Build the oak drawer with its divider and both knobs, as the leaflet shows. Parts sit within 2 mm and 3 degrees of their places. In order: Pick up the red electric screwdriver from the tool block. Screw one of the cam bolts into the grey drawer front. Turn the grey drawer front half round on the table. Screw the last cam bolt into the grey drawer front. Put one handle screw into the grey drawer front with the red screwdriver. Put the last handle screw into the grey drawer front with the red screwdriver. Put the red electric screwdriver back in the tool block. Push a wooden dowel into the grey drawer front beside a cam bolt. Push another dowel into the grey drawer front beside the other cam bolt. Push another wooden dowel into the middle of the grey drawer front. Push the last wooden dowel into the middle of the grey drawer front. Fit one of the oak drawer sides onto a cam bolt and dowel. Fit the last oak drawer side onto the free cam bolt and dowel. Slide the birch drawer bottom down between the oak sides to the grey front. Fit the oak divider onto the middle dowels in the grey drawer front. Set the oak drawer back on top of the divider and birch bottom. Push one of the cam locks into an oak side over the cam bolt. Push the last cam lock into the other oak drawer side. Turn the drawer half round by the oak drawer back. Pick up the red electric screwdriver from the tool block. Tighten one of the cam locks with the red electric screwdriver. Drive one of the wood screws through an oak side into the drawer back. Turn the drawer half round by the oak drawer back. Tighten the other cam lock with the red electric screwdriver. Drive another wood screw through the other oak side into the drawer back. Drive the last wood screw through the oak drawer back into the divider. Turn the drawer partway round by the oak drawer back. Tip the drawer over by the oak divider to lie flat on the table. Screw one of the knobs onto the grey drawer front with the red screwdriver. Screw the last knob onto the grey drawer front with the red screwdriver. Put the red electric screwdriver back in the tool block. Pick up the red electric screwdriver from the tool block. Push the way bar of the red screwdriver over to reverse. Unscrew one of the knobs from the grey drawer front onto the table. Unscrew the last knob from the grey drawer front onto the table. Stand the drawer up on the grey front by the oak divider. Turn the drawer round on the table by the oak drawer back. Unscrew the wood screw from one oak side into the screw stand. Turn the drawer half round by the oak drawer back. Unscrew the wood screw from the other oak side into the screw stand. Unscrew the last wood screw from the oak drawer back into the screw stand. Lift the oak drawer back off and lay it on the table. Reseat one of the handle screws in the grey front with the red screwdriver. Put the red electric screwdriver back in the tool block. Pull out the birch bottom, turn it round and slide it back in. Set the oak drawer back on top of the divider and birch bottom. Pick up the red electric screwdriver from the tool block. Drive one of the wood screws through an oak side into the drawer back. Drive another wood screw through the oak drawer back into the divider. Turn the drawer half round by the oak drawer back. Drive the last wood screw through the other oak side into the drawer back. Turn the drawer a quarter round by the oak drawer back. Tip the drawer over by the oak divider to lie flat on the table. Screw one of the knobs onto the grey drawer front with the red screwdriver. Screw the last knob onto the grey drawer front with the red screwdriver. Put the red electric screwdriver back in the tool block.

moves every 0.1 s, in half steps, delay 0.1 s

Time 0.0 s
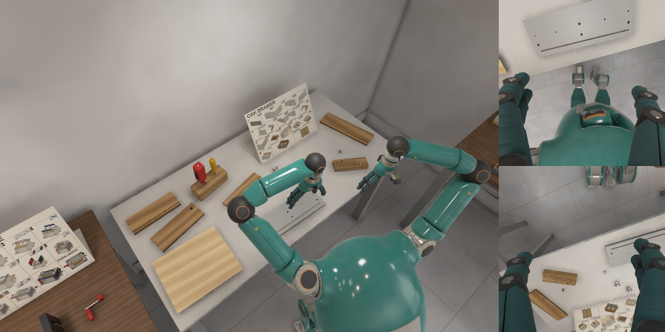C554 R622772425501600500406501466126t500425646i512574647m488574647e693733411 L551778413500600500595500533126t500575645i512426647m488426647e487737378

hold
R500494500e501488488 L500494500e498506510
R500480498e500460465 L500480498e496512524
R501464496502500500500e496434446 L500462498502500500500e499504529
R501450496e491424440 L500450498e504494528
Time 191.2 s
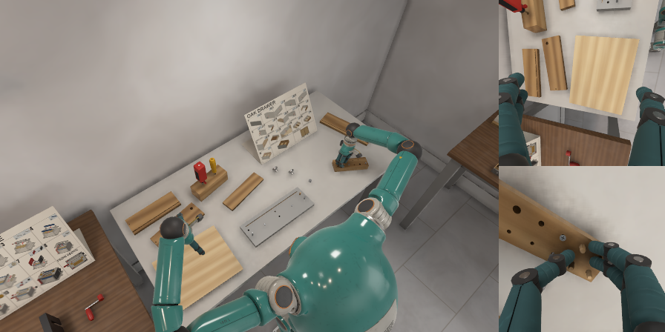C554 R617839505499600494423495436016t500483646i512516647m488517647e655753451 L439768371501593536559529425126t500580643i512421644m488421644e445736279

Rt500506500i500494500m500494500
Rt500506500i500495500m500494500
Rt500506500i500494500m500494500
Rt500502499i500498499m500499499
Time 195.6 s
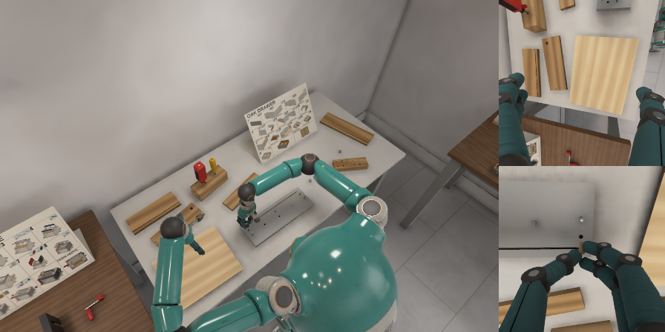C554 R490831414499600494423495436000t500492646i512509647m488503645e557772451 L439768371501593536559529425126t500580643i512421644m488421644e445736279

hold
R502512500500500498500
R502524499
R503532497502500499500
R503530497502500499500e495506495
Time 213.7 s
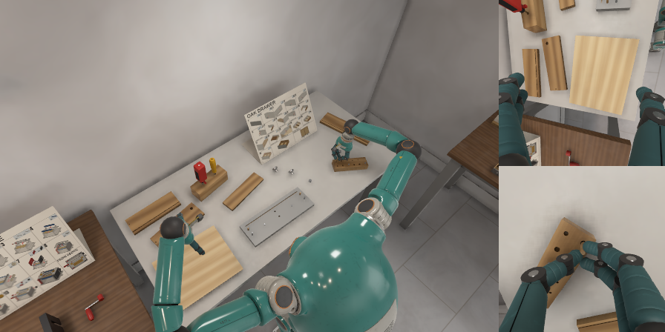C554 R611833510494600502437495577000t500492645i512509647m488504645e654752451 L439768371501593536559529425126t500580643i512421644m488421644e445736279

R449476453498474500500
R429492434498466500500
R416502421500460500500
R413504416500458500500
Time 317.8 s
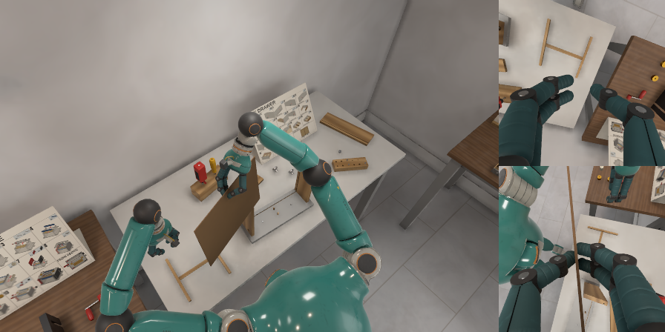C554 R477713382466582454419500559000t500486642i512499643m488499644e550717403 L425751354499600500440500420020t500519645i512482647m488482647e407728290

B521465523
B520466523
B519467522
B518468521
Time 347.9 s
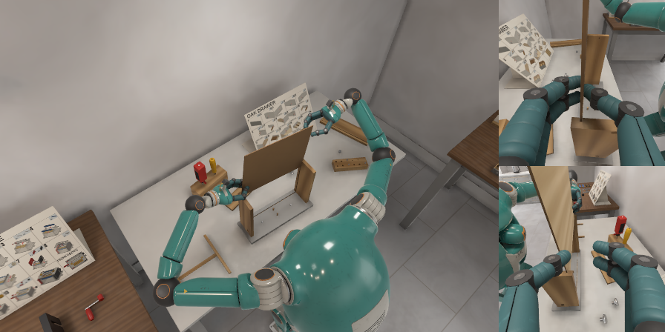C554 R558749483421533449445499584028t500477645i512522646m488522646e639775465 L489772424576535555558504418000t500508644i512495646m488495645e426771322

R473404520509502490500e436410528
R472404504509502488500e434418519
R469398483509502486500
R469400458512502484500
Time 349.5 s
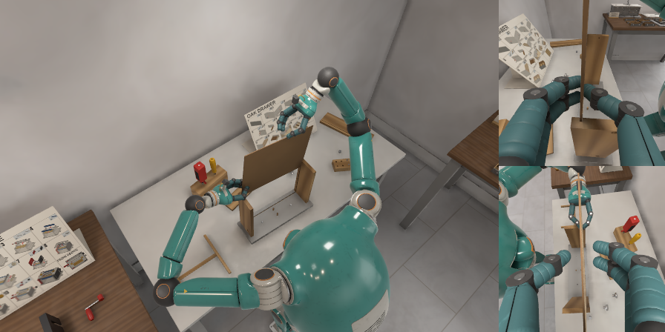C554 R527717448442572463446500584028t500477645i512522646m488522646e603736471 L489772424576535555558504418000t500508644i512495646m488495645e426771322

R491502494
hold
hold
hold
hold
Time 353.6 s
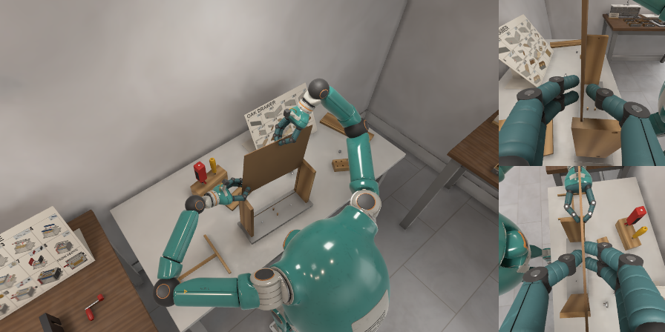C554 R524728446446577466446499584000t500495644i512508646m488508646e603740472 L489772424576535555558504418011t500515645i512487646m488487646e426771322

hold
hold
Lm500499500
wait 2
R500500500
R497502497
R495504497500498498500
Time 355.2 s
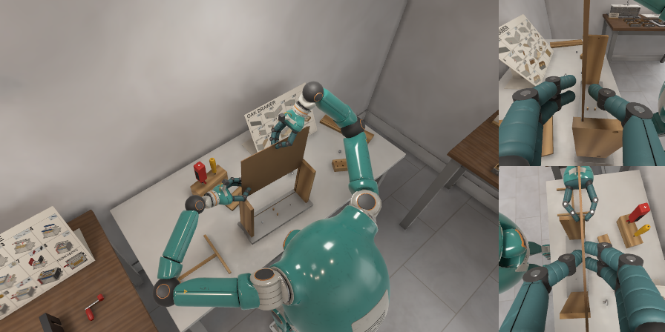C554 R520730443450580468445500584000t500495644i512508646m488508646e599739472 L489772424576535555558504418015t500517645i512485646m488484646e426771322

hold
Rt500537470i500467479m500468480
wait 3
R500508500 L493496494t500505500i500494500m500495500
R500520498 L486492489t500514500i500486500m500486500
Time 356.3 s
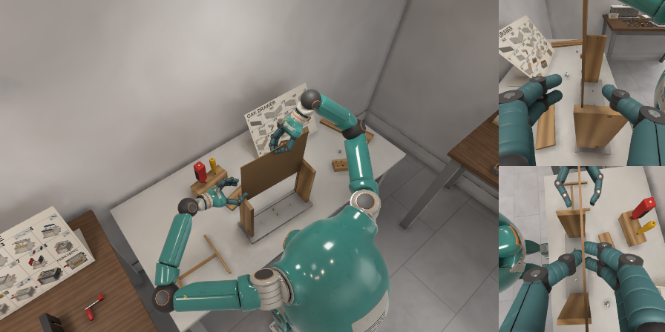C554 R520740443450581468446499584000t500495644i512508646m488508646e601744473 L482769419576535555558504418054t500536645i512465646m488465646e426770317

R500564500 L467484476e502484472
R502566500 L481490485
R502566500 L491496494
R502564500e527528500
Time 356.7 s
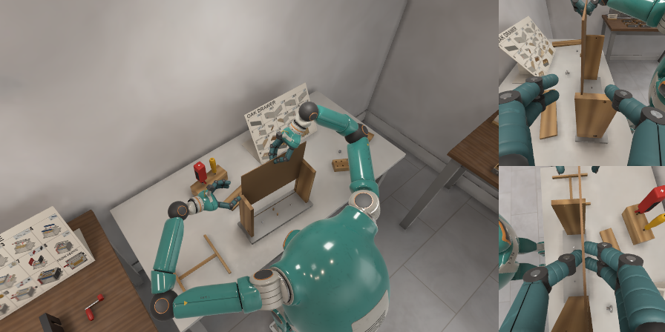C554 R520754443450581469446499584000t500495644i512508646m488508646e606752475 L476766414576535555558504418059t500539645i512462646m488462646e426767310

R502564500
R502564500
R502566500
R500564500
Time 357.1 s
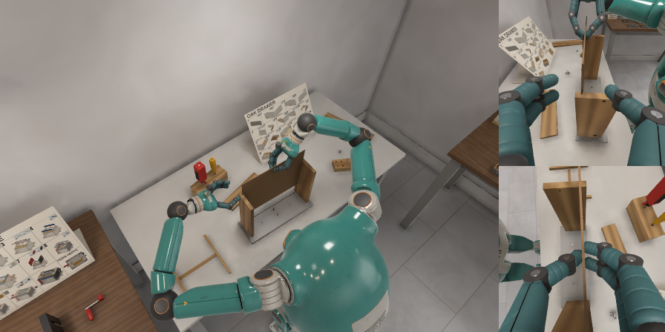C554 R520768443450581469446499584000t500495644i512508646m488508646e611758475 L476766414576535555558504418059t500539645i512462646m488462646e427766310

R502562500
R502556499
R502542500
R502526500
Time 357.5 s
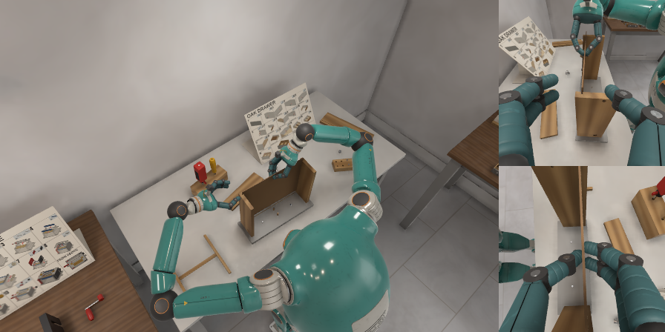C554 R520781443451581469446499584000t500495644i512508646m488508646e615765474 L476766414576535555558504418059t500539645i512462646m488462646e427766310

R500512500
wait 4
Rm500468479
R502496500
hold
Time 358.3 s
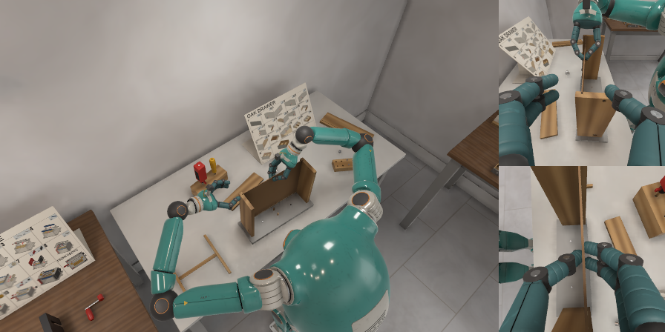C554 R520784443451581469446499584000t500495644i512508646m488508646e616767474 L476766414576535555558504418059t500539645i512462646m488462646e427766310

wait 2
R500500500
R500504500
R500508500
R500510500
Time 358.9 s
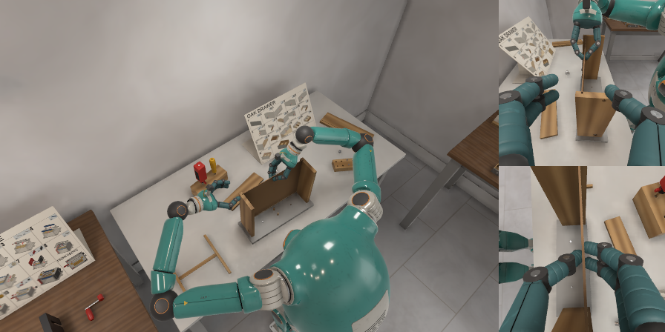C554 R520784443451581469446499584000t500495644i512508646m488508646e616767474 L476766414576535555558504418059t500539645i512462646m488462646e427766310

R500510500
R500512500
R502512500
R502510500
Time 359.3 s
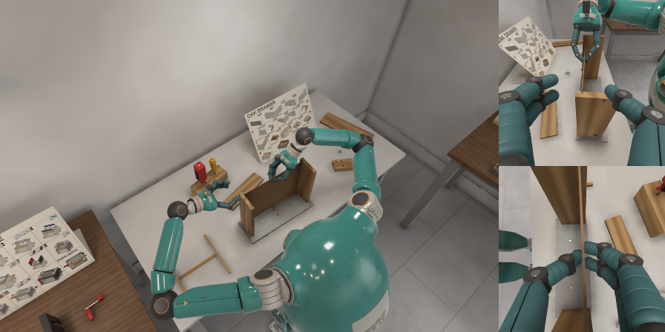C554 R520786443451581469446499584000t500495644i512508646m488508645e616768474 L476766414576535555558504418059t500539645i512462646m488462646e427766310

R500510500
R500512500
R500518500
R500500500t500536471
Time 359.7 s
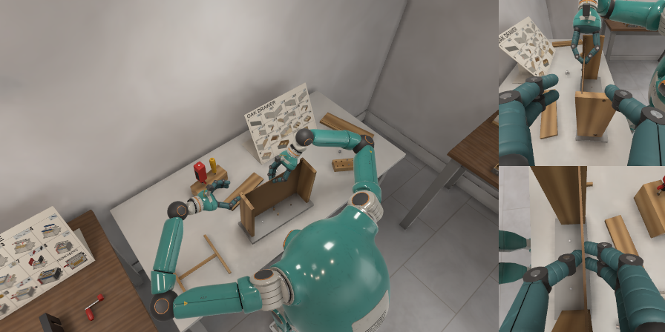C554 R520787443450581469446499584000t500495644i512508646m488508645e617769474 L476765414576535555558504418059t500539645i512462646m488462646e427766310

Rt500538469m500469481
hold
hold
hold
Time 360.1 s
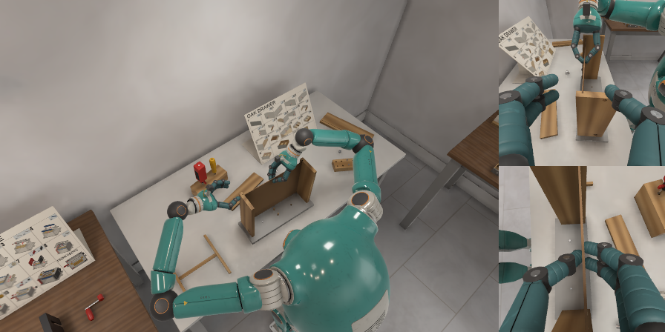C554 R520787443451581469446499584000t500495644i512508646m488508645e617769474 L476766414576535555558504418059t500539645i512462646m488462646e427767310

hold
Rt500525484i500479490m500480490
Rt500505498i500496499m500496499
Rt500499500i500501500m500501500
Rt500498500i500502500m500502500
Rt500497499i500503499m500503499
Rt500493500i500506500m500506500
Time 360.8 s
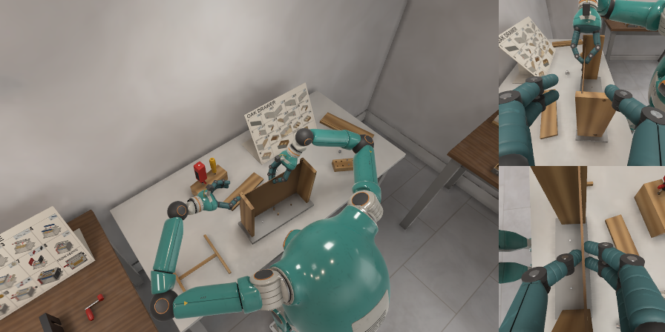C554 R520787443451581469446499584000t500493645i512510647m488510646e617769474 L476766414576535555558504418059t500539645i512462646m488462646e427766310

Rt500486500i500511500m500511500
Rt500489501i500508501m500508501
hold
Ri500501500
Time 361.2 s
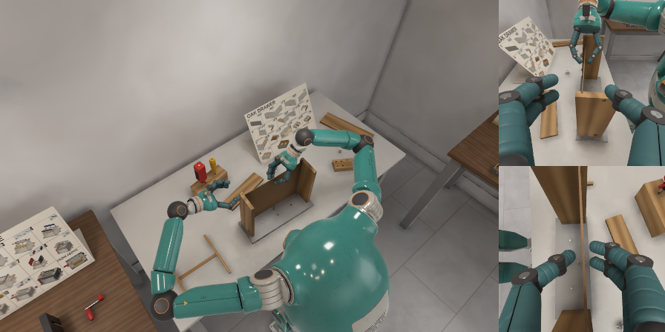C554 R520788443451581468446500584021t500481645i512519646m488519646e617769474 L476766414576535555558504418059t500539645i512462646m488462646e427766310

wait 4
R500502500
hold
hold
hold
R500486500
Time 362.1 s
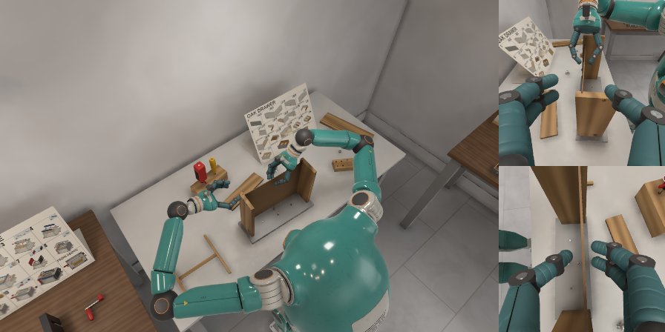C554 R520788443451581468446500584023t500479646i512520647m488520646e617769474 L476766414576535555558504418059t500539645i512462646m488462646e427766310

R500470500
R500446500
R501430502
R514426511504500499500
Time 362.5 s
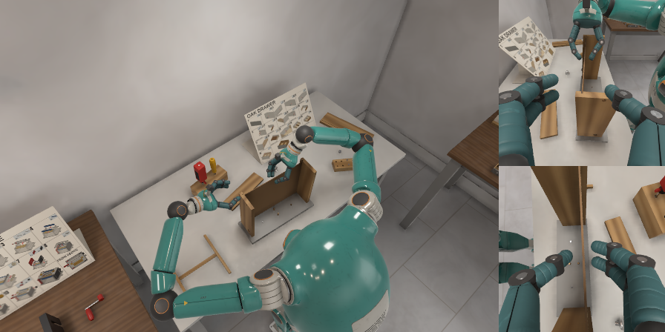C554 R520782443451581468446500584023t500479646i512520646m488520646e615766474 L476766414576535555558504418059t500539645i512462646m488462646e427766310

R529438523507502496500
R554460541514506493500
R577480559518508492500
R591492569521510490500
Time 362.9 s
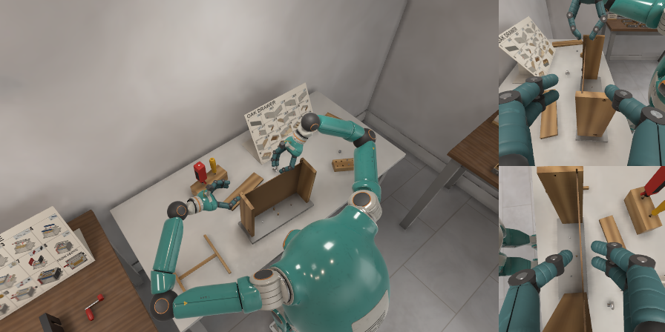C554 R526768448452584474447496585023t500479646i512520646m488520646e618758473 L476766414576535555558504418059t500539645i512462646m488462646e427766310

R594498571521510489500
R591500569521508489500
R589500568521508489500
R587500566521508489500e579456445
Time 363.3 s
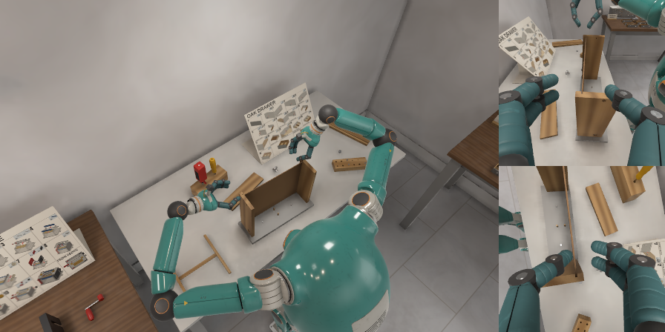C554 R544768462456589489452487587023t500479646i512520646m488520646e636752466 L476765414576535555558504418059t500539645i512462646m488462646e427767310

R580500560521508490500
R559500545514506493500
R538500530510504494500
R517500514
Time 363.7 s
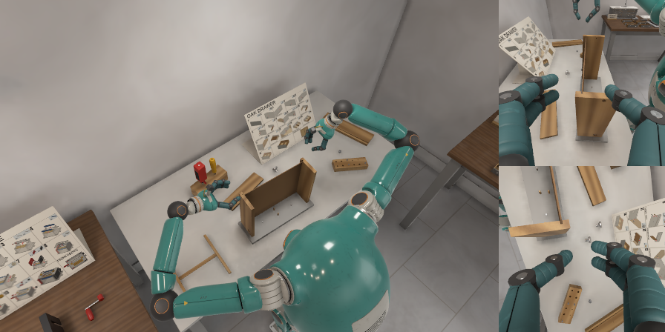C554 R563768476463593506456477587023t500479646i512520646m488520646e650743455 L476765414576535555558504418059t500539645i512462646m488462646e427766310

hold
hold
hold
B504500500
B517500500
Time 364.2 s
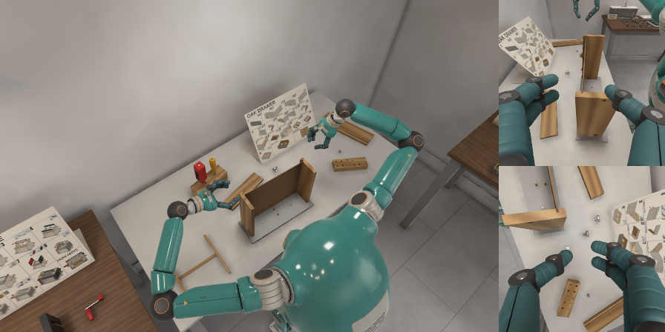C554 R565768478464593508457476587023t500479646i512520646m488520646e652741453 L476766414576535555558504418059t500539645i512462646m488462646e427766310

B532500500
B540501500
R494506509 B539501500
B528500500
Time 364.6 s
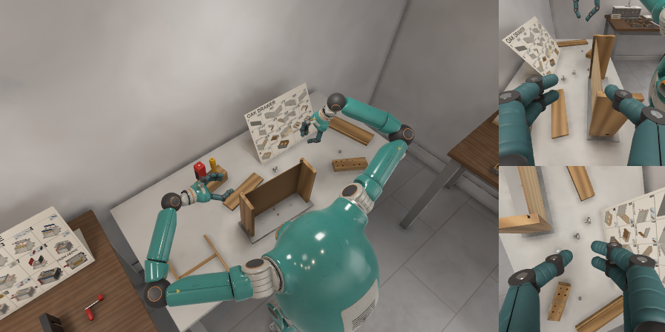C554 R556768489465593508457476587023t500479646i512520646m488520646e645741461 L467766425576535555558504418059t500539645i512462646m488462646e420766319

hold
hold
hold
hold
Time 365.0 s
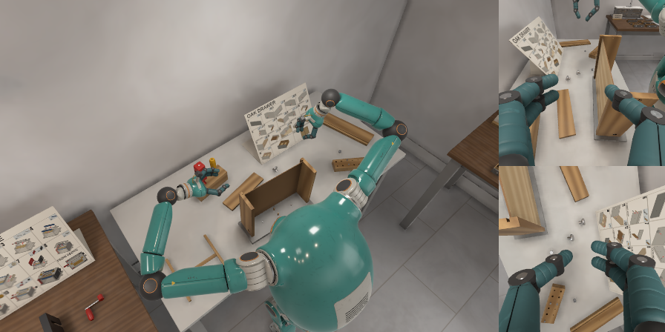C554 R554767492464593508457476587023t500479646i512520646m488520646e641741467 L465765429576535555557504418059t500539645i512462646m488462646e415767325

hold
hold
hold
hold
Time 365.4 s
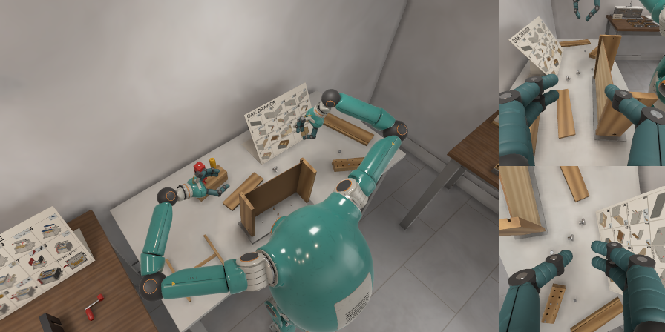C554 R554768492465593508457476587023t500479646i512520646m488520646e641741467 L465766429576535555558504418059t500539645i512462646m488462646e416767324

hold
hold
L500508502503508503500t500506500i500494500m500494500
L499518504508518508500t500513500i500487500m500487500
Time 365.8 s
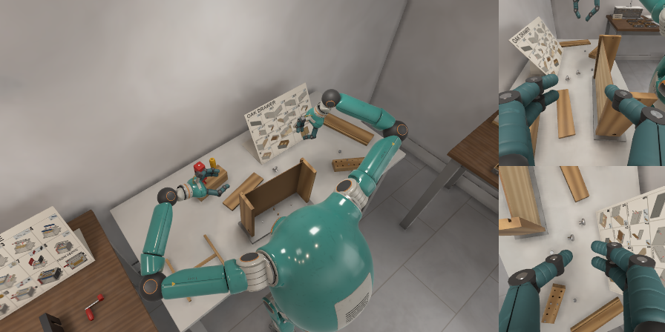C554 R554768492464593508457476587023t500479646i512520646m488520646e641741467 L465766429576535555557504418060t500539645i512462646m488462646e416766324

L496532507515530514500
L493542511522542520500
L493550513525550524500t500503500
L495552513527552525500m500499500
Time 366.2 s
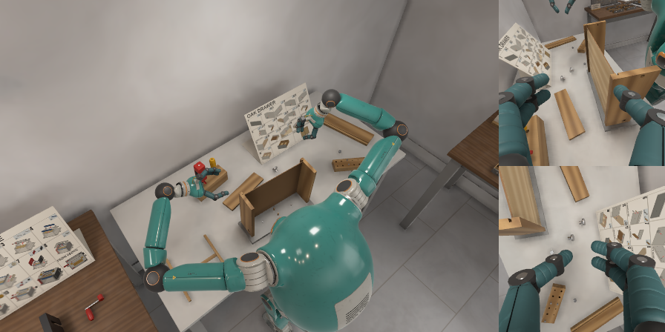C554 R554768492465593508457476587023t500479646i512520646m488520646e641741467 L464773430584538539533521408084t500551645i512450647m488450646e415774334

L495550511527552525500
L496550509525550524500e510512570
L495550511525550524500e513504569
L495550511527552525500
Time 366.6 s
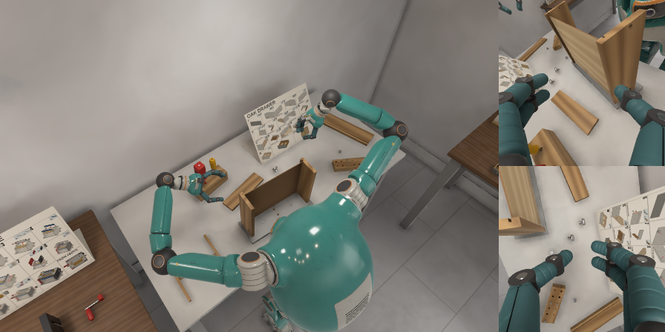C554 R554768492465593508456476587023t500479646i512520646m488520646e641741467 L463785432586548515492542410085t500551645i512450646m488449646e417780350

L497550512527552525500
L497552512527552527500
L497550512527550527500
L498550510527552525500e513476542
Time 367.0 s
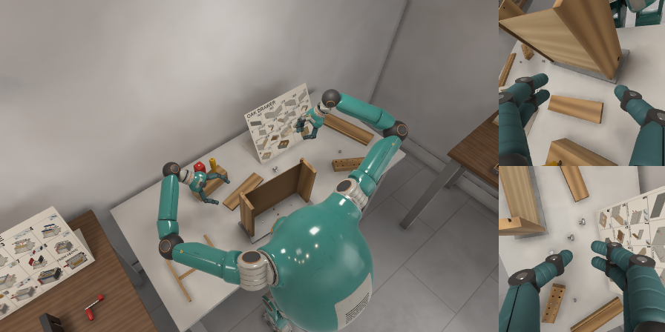C554 R554768492465593508457476587023t500479646i512520646m488520646e641741467 L462796434578563494451553431085t500552645i512450646m488449646e421781364

L498550510527552525500e507460532
L496550509527552525500e506458526
L498552508527552525500e507472524
L498550508527552525500e508488520
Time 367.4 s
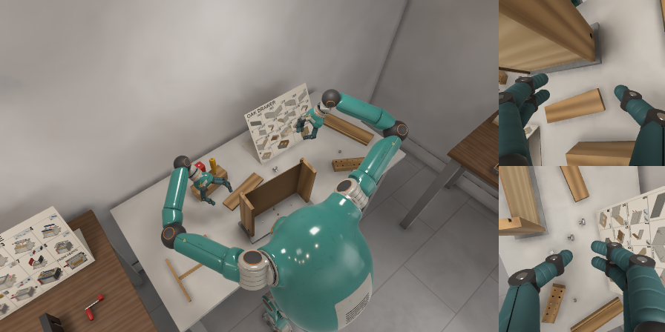C554 R554768492464593508457476587023t500479646i512520646m488520646e641741467 L461806435562576482424553461085t500552645i512450646m488449646e423775372

L500552510527552525500e508502516
L500550510527552525500
L498548508527550525500
L499550506527550525500
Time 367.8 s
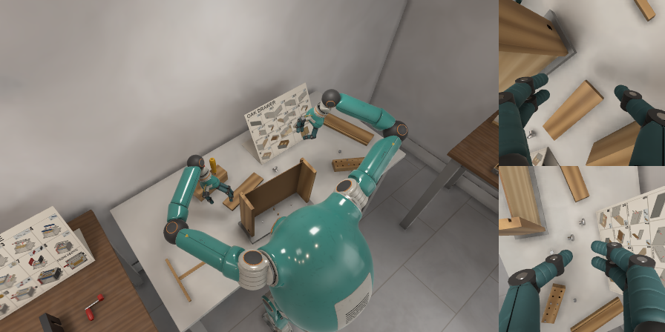C554 R554768492464593508457476587023t500479646i512520646m488520646e641741467 L460819438536591479408538509085t500552645i512450646m488449646e425774376

L499552506528550523500
L499552506528552523500
L499550506525550524500
L499546506524546522500
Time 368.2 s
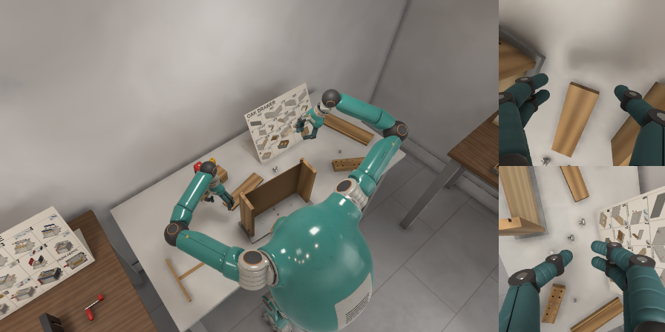C554 R554768492464593508457476587023t500479646i512520646m488520646e641741467 L459830439512599490415516549085t500552645i512450646m488449646e425777375

L500534502517534516500
L500522502512522511500
hold
L500502500502502500500
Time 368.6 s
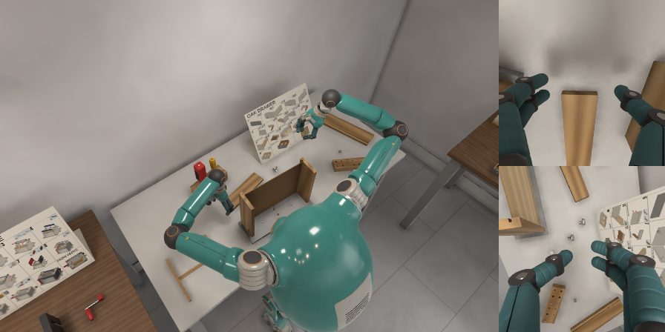C554 R554768492464593508457476587023t500479646i512520646m488520646e641741467 L459837440500600500427500568085t500552645i512450646m488449646e425779373

hold
hold
L510500511t500499500i500501500m500501500
L521500523m500502500
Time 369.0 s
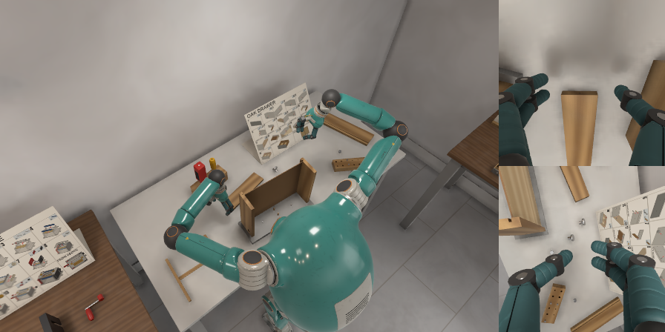C554 R554768492464593508457476587023t500479646i512520646m488520646e641741467 L459837440500600500427500569085t500552645i512450646m488449646e425779373

L535500537500498500500e525496543
L542500547t500499500i500501500m500501500
L545500552500498500500
L547502552500498500500
